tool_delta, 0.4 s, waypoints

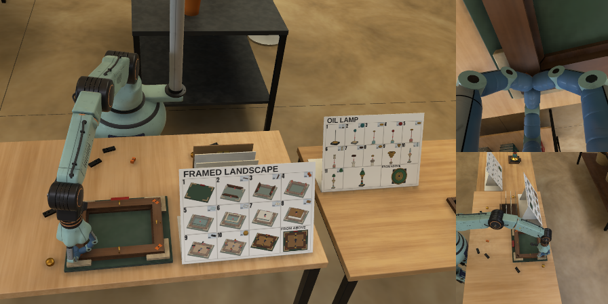R -352 1189 825, 0 100 -1, 82 0 -57, 0, tips 0 -7 133, 7 4 133, -7 5 133. Base. Camera 1221, 5 67 74, 100 -8 0

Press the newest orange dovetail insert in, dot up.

R500500510500501500517t500519483i474485473m525485473
